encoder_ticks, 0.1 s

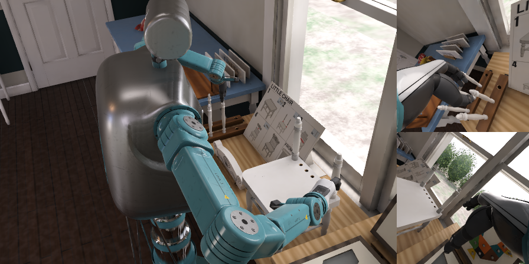R joints 58 90 -86 123 45 -2 27, 416 -300 363, 34 25 -91, 73 54 42, 96, tips 15 -12 123, 21 106 124, 4 106 125. L joints 15 75 -39 101 30 -72 106, 378 551 235, 0 -1 -100, -34 -94 1, 33, tips 15 -22 125, 24 -71 125, 6 -71 125. Torso joints 381. Base. Camera -70 -994 1216, 16 79 -59, 97 -25 -7
2711,3077,1071,3449,2556,2028,2357,96,15,-12,123,21,106,124,4,106,125,2217,2904,1603,3196,2389,1225,3254,33,15,-22,125,24,-71,125,6,-71,125,381,0,0,2048

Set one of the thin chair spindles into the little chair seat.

2709,3079,1075,3450,2570,2027,2343,96,15,-12,123,21,106,124,4,106,125,2228,2875,1569,3162,2357,1246,3267,33,15,-22,125,24,-71,125,6,-71,125,380,0,0,2048
